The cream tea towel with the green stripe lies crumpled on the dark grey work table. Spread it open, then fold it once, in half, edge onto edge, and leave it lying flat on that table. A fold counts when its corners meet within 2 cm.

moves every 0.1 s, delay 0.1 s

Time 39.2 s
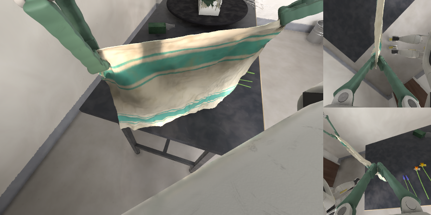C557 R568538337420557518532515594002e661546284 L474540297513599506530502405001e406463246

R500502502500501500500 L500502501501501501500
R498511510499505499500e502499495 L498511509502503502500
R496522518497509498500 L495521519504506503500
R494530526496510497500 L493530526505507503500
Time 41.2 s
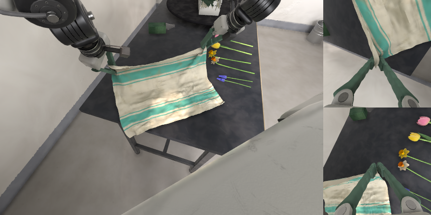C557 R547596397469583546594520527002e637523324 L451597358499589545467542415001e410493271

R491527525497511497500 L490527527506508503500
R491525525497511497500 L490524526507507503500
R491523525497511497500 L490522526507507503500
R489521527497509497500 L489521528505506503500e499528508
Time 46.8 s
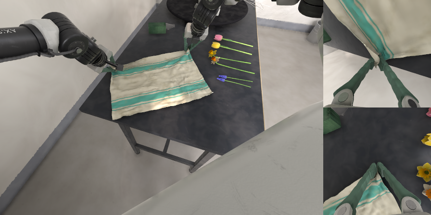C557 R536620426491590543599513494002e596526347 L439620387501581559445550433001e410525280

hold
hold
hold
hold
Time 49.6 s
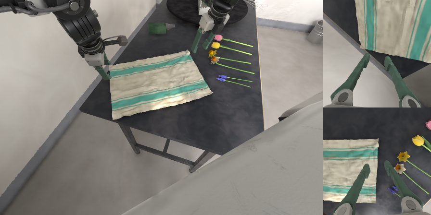C557 R545601397488596523588500548048e612512339 L443601360487593535517536408048e410511278

R510505453494483495500e512488490 L511505457492478493500e505483497
R511509451494483495500e513493490 L512509455492479493500e501481495
R511511450495483495500e512495491 L513511455492478493500e500485495
R511513450495483495500 L513514455492478493500e497494497
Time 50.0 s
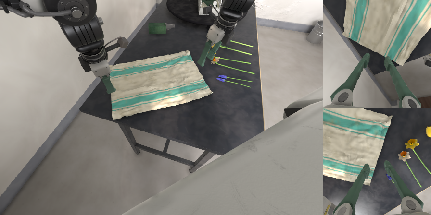C557 R550603377490599513573498569048e618508335 L449603342488597520550523416048e411504276

R510513454495483495500e506494494 L512514458492479493500e494497497
R509513459494484495500e501492497 L511513463493479493500e490503497
R507511466494484495500 L509511470493479493500e488510499
R505507476495483495500 L507508478492479493500e487514500
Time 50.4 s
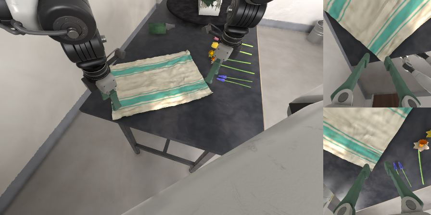C557 R554609358495600505554498584048e621506332 L453609325494599508575510435048e409502275

R504505486496486496500 L505505487493482494500e489512500
R502503494497493497500 L502503495496490496500e493505499
Le498503500
hold
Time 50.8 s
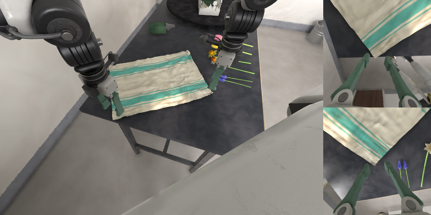C557 R555610353500600500539500592048e619504333 L455610320500600500587500451048e405506274

L500499500
R499504499500500500493 L499504499500500500493
R497514497 L499514499500499500500
R495523495500501500486 L499524498500499500486
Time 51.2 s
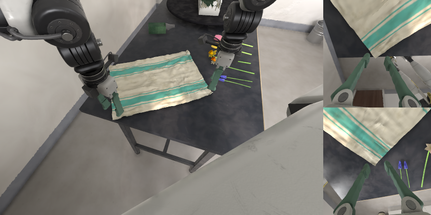C557 R555613353500600500539500592041e618505334 L455613320500600500588500452041e404509275

R495527495 L499527499500499500500
R496524496500501501500 L499524499
R498517498 L500517500e502508502
R499511500 L501511500
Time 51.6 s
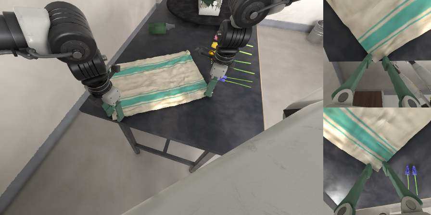C557 R553622351500600500541500591033e615508336 L455622319500600499588499453033e404514276

R500507500 L501507500
R500506500 L500506499
R501506500500500500490 L500506500500500500490
R501506500500500499490 L500506500499500500490
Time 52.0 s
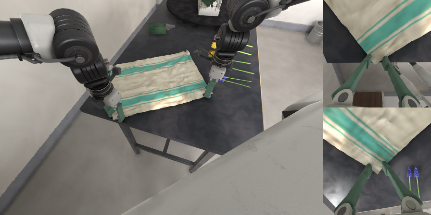C557 R553624351499600500541500591033e615510338 L455624320500600501588500453033e404515277

R501506500499500499490 L500506500499500500490
R501506501499500500490 L499505500499500500490
R501505501500500500490 L499505500499500500490
R501505501500500499490 L500505500499500500492
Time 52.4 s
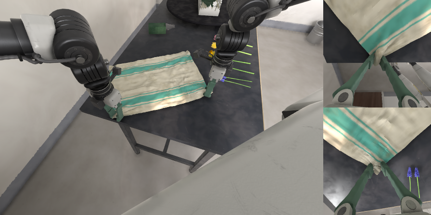C557 R553624351499600500541500591023e615510338 L455624319500600500588500453014e404516277

R501505501500500499490 L500504500499500500493
R501505501499500500492
R502504500499501500494 L499503500500500500495
hold
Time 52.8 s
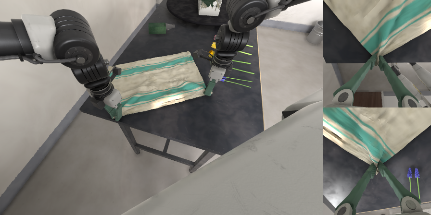C557 R553624351499600500541500591004e615510338 L455624319500600500588500453002e404516277

R502503500500500499495
hold
hold
hold
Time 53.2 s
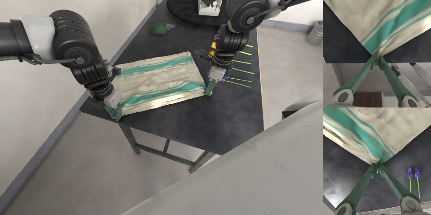C557 R553624351500600500541500591002e614510338 L455624319500600500588500453002e404516277

hold
hold
R502488499501500501500 L501488499502500499500
R503472498502500502500e516492488 L502472498505500498500
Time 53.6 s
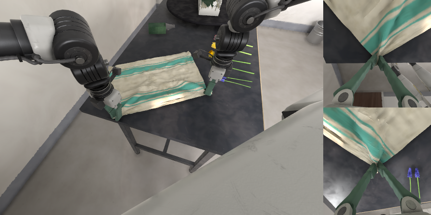C557 R553623351499600500541500591002e616509336 L455623319501600501588500453002e403515276

R503456497502500502500e519487484 L503456497507501498500
R503449495502501501500e516484484 L504449495507501497500
R503445496502501502500 L505444495506500497500
R503444497501500502500 L505443496506500497500e489464480
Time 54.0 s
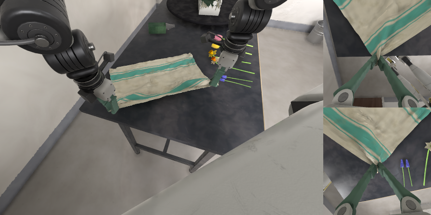C557 R554605349496600504541498591002e622505331 L456605318504599511588501452002e398506271

R504446497501500501500 L505446496506501498500
R504448496502500501500 L506448495506501497500
R503450495502500502500 L507450494506500497500
R503451494501500502500 L507451493506501497500e494474480
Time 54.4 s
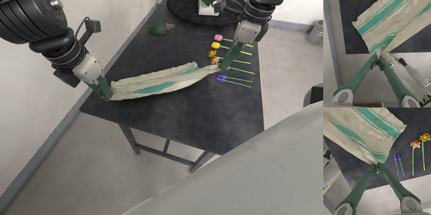C557 R556579348492599507542496591002e630496321 L459579315509597522588503452002e392490260

R504451494501500502500e506477480 L508452493506501498500e496473479
R505452494502500501500e505471475 L509452493506501497500e496475479
R505452494502501501500e504469472 L509452492506500497500
R504453493502501502500e503468469 L508452492506500497500
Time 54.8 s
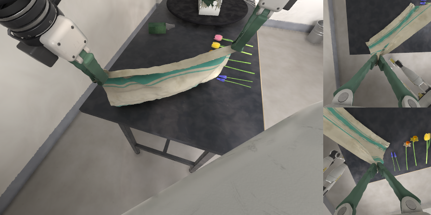C557 R557561345490599510542495591002e632488314 L463561312513595529587504451002e391481253

R504457493502500502500e502469467 L508456492506501497500
R504462495502500502500e501472468 L508462494507501497500
R503472497501500502500e502482475 L506472496507500497500
R502481498502500502500e503490482 L504481498506500498500
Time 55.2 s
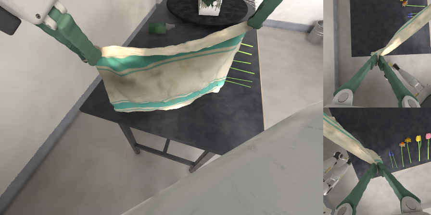C557 R559543343486598513543494590002e634476300 L466543310517591539587505451002e389473245

R501491499e503496490 L502491499504501498500
hold
hold
hold
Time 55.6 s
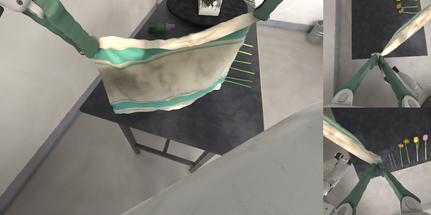C557 R560540342485598514543493590002e635473295 L467539309519588543587505451002e387472242

hold
hold
hold
hold
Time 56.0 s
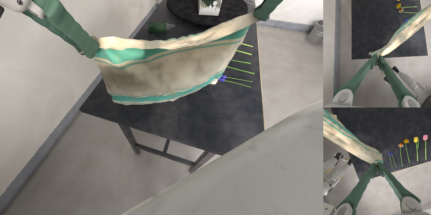C557 R560540342485598514543493590002e634473295 L467540309519588543587505451002e387472242

hold
hold
hold
hold
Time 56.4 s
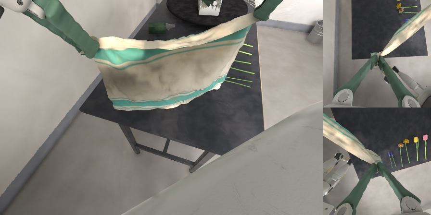C557 R560540342485598514543493590002e635473295 L467540309519588543587505451002e387472242

hold
hold
hold
hold
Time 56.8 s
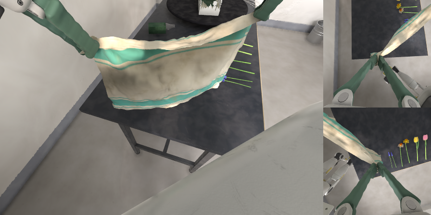C557 R560540342485598514543493590002e635473295 L467540309519588543587505451002e387472242

hold
hold
hold
hold
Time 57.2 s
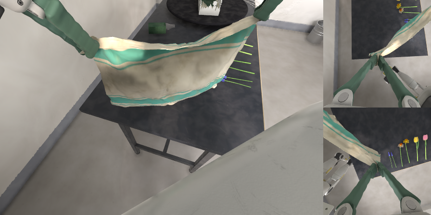C557 R560540342485598514543493590002e635473295 L467540309519588543587505451002e387472242

hold
hold
hold
hold
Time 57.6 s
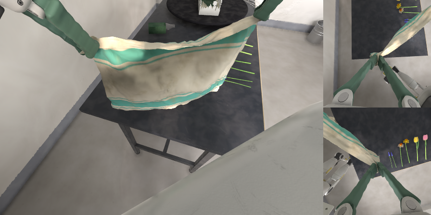C557 R560540342485598514543493590002e635473295 L467540309519588543587505451002e387472242

hold
hold
hold
hold
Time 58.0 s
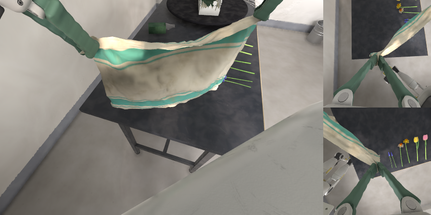C557 R560540342485598514543493590002e635473295 L467540309519588543587505451002e387472242

hold
hold
hold
hold
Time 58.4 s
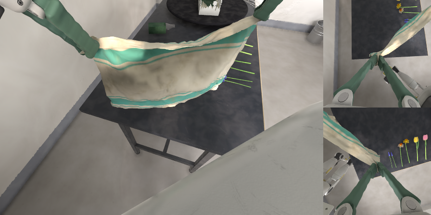C557 R560540342485598514543493590002e635473295 L467540309519588543587505451002e387472242

hold
hold
hold
hold
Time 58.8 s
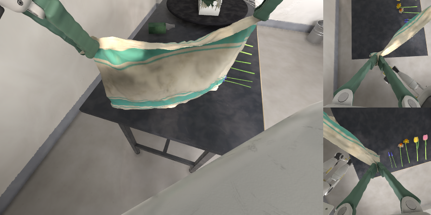C557 R560540342485598514543493590002e635473295 L467540309519588543587505451002e387472242

hold
hold
hold
hold
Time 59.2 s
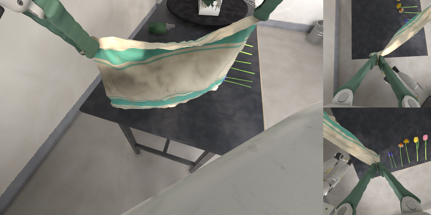C557 R560540342485598514543493590002e635473295 L467540309519588543587505451002e387472242

hold
hold
hold
hold
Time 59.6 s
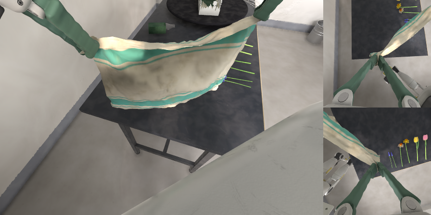C557 R560540342485598514543493590002e635473295 L467540309519588543587505451002e387472242

hold
hold
hold
hold
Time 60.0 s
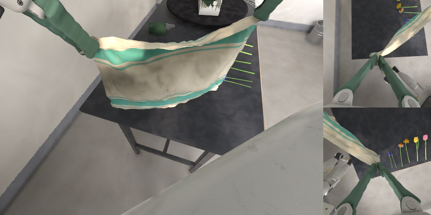C557 R560540342485598514543493590002e635473295 L467540309519588543587505451002e387472242

hold
hold
hold
hold
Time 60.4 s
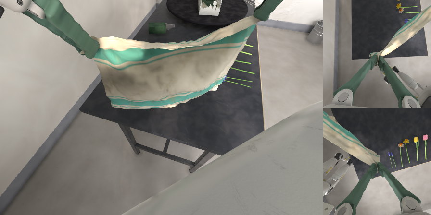C557 R560540342485598514543493590002e635473295 L467540309519588543587505451002e387472242

hold
hold
hold
hold
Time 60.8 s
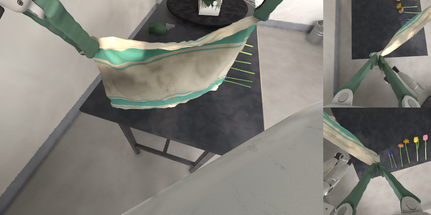C557 R560540342485598514543493590002e635473295 L467540309519588543587505451002e387472242

hold
hold
hold
hold
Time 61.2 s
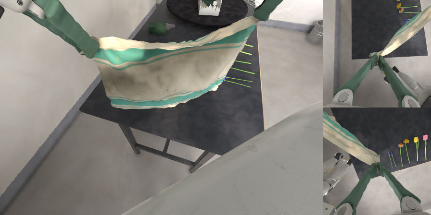C557 R560540342485598514543493590002e635473295 L467540309519588543587505451002e387472242

hold
hold
hold
hold
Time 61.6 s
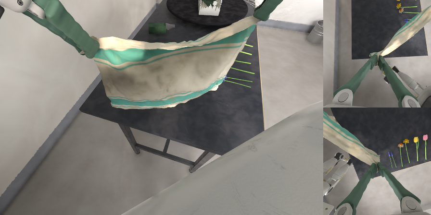C557 R560540342485598514543493590002e635473295 L467540309519588543587505451002e387472242

hold
hold
hold
hold
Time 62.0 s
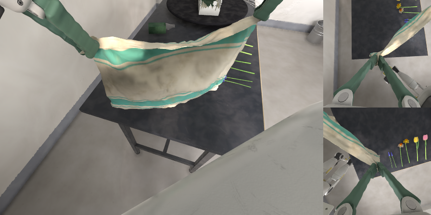C557 R560540342485598514543493590002e635473295 L467540309519588543587505451002e387472242

hold
hold
hold
hold
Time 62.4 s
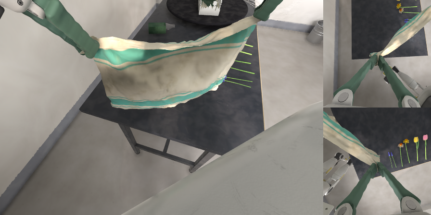C557 R560540342485598514543493590002e635473295 L467540309519588543587505451002e387472242

hold
hold
hold
hold
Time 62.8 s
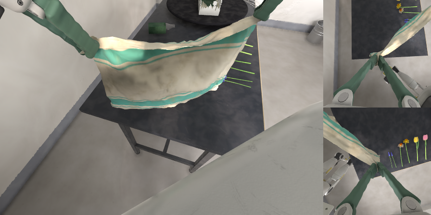C557 R560540342485598514543493590002e635473295 L467540309519588543587505451002e387472242

hold
hold
hold
hold
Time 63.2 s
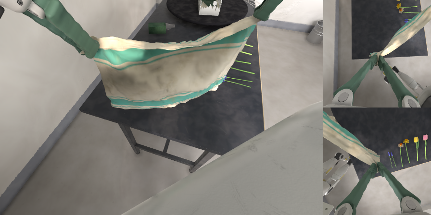C557 R560540342485598514543493590002e635473295 L467540309519588543587505451002e387472242

hold
hold
hold
hold
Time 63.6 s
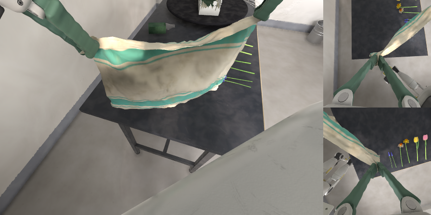C557 R560540342485598514543493590002e635473295 L467540309519588543587505451002e387472242

hold
hold
hold
hold
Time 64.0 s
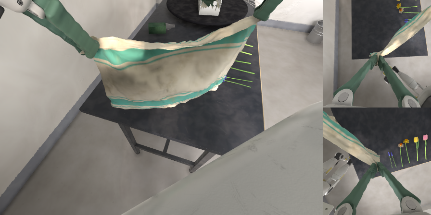C557 R560540342485598514543493590002e635473295 L467540309519588543587505451002e387472242

hold
hold
hold
hold
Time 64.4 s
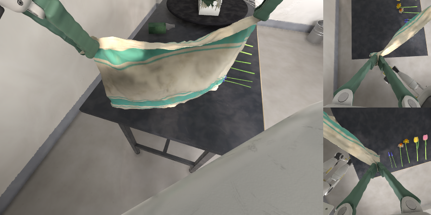C557 R560540342485598514543493590002e635473295 L467540309519588543587505451002e387472242

hold
hold
hold
hold
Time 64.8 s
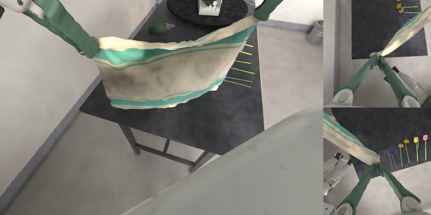C557 R560540342485598514543493590002e635473295 L467540309519588543587505451002e387472242

hold
hold
hold
hold
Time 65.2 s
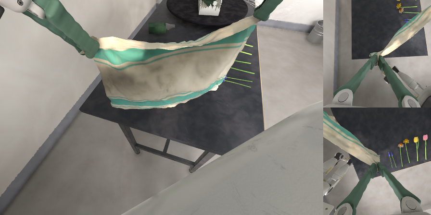C557 R560540342485598514543493590002e635473295 L467540309519588543587505451002e387472242

hold
hold
hold
hold
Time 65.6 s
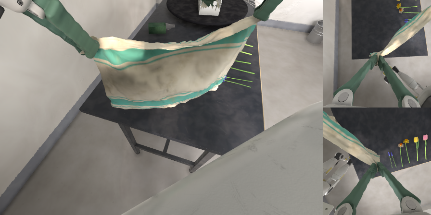C557 R560540342485598514543493590002e635473295 L467540309519588543587505451002e387472242

hold
hold
hold
hold
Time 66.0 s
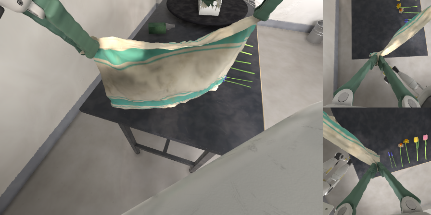C557 R560540342485598514543493590002e635473295 L467540309519588543587505451002e387472242

hold
hold
hold
hold
